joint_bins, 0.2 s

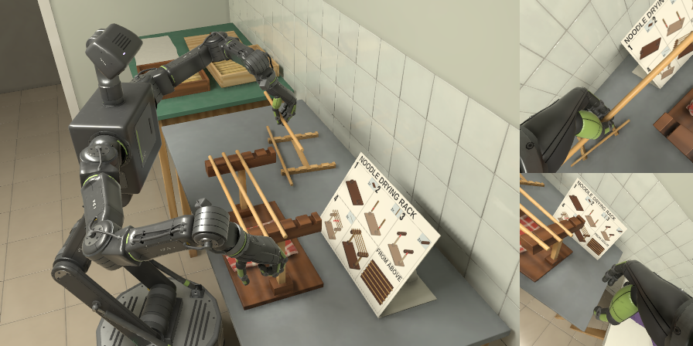R joints 82 70 -50 64 95 -89 -37, 499 -519 331, -1 -1 -100, 86 52 -1, 50, tips 15 14 124, 23 79 125, 6 79 125, -10 40 66, -21 39 59. L joints 109 45 -92 104 79 -87 69, 508 187 314, -14 -3 -99, -98 -17 14, 0, tips 15 -39 124, 21 -52 126, 4 -51 124, -12 -49 122, -27 -50 109. Torso joints 443. Base. Camera 598 -1285 1166, -9 81 -59, 100 9 -3

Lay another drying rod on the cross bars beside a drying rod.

128 128 128 128 128 128 128 134 128 128 128 128 128 128 128 128 128 128 128 128 128 128 128 130 104 128 122 133 123 146 0 128 128 128 128 128 128 128 128 128 128 128 128 128 128 128 128 128 128 128
